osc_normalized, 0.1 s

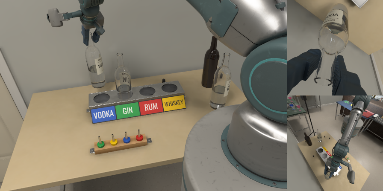R 797 345 312, 46 20 -86, -36 93 2, 27. Base. Camera -203 285 717, 79 -14 -60, -21 -98 -5

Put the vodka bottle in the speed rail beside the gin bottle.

[-0.128, -0.006, 0.028, -0.008, 0.003, 0.028, 1.00, 0.000, 0.000, 0.000]
